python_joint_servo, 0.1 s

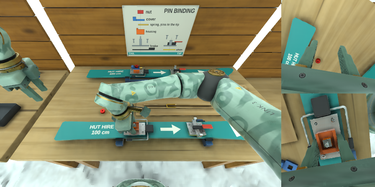R joints 86 -1 -94 100 -145 129 145, 346 31 74, 0 -25 -97, -100 0 0, 35. L joints 92 74 -73 110 137 -127 6, 427 391 196, -1 1 -100, 97 25 0, 44. Torso joints 313. Base. Head 0 49. Camera 154 0 506, 66 0 -75, 0 -100 0
right.servo_j([1.509, -0.024, -1.634, 1.738, -2.537, 2.250, 2.534])
right.gripper.move(0.035)
left.servo_j([1.602, 1.291, -1.273, 1.928, 2.391, -2.211, 0.099])
left.gripper.move(0.044)
torso.move(0.313)
base.move(0.000, 0.000, 0.000)
head.move(0.001, 0.850)

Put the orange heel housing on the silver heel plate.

right.servo_j([1.509, -0.025, -1.634, 1.736, -2.537, 2.250, 2.533])
right.gripper.move(0.047)
